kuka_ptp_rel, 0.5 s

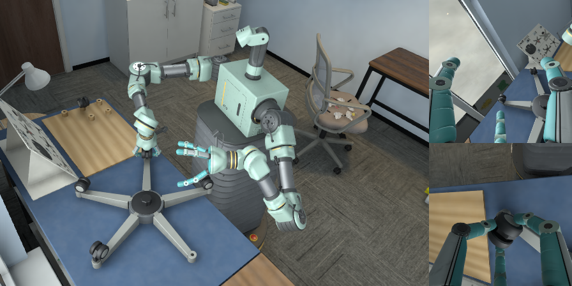R joints 89 18 -101 98 135 -123 55, 446 -115 80, -14 -32 -94, 37 86 -35, 41, tips 0 -16 145, 30 16 146, -31 17 146. L joints 23 53 8 144 -144 70 -85, 477 250 366, 88 -47 -8, -47 -88 -4, 142, tips 0 82 147, 71 -41 147, -71 -41 147. Torso joints 343. Base. Camera 884 951 1172, -45 -60 -66, -85 51 12

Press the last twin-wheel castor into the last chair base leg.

R: PTP_REL {A1 -0.01, A2 -0.01, A3 0.00, A4 -0.05, A5 0.00, A6 0.00, A7 -0.04}
R: GRIP(73.1)
R: SET_thumb({thumb_x 0.0, thumb_y -24.8, thumb_z 1.3})
R: SET_index({index_x 6.4, index_y 4.9, index_z 0.2})
R: SET_middle({middle_x -7.3, middle_y 5.0, middle_z 0.2})
